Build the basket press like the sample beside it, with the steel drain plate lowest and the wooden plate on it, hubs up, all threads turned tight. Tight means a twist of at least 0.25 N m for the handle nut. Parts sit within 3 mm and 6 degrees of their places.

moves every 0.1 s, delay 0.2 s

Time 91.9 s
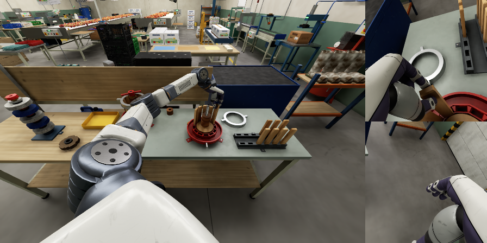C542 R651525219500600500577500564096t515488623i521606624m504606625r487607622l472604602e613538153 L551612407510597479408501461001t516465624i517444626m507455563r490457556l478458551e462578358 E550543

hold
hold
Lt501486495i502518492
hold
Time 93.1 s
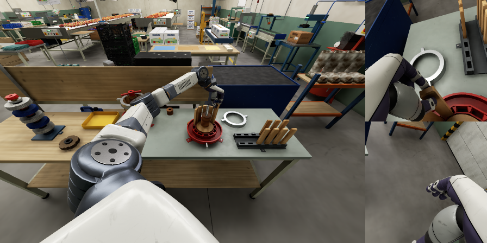C542 R651525219500600500577500564096t515488623i521606624m504606625r487607622l472604602e613538153 L551611407510597479408501461001t516466624i517445626m507455563r490457556l478458551e462578358 E550543

hold
hold
L501500499
hold
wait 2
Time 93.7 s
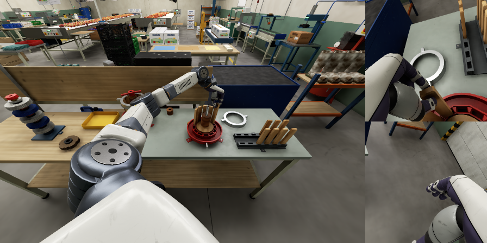C542 R651525219500600500577500564096t515488623i521606624m504606625r487607622l472604602e613538153 L552611406510597479408501461001t516466624i517445626m507455563r490457556l478458551e462578358 E550543

L500500500501499500500
L500500500501496499500
L501501500500493499500
L501502500500492500500
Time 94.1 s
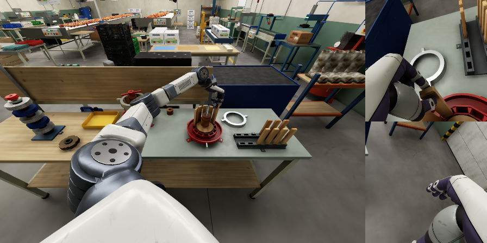C542 R651525219500600500577500564096t515488623i521606624m504606625r487607622l472604602e613538153 L552611406511597480409502458001t516466624i517445626m507455563r490457556l478458551e461578358 E550543

L501502500500492500500
L501501500500493500500
L501502499
L501503500500498500500
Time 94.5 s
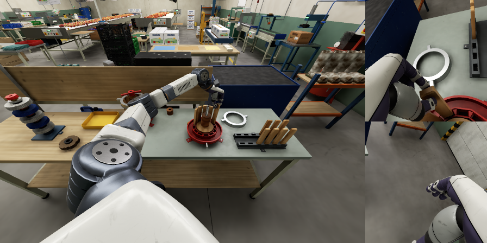C542 R651525219500600500577500564096t515488623i521606624m504606625r487607622l472604602e613538153 L552611407513597481414502449001t516466624i517445626m507455563r490457556l478458551e459578357 E550543

L500505500
L499506499500500499500
L498506499
L497505500501500498500
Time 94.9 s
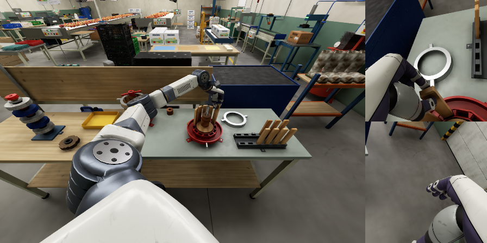C542 R651525219500600500577500564096t515488623i521606624m504606625r487607622l472604602e613538153 L552613406514597481415502447001t516466624i517445626m507455563r490457556l478458551e458579357 E550543

L497504500501500498500
L497505499501500498500
L498505499
L498506499500500498500
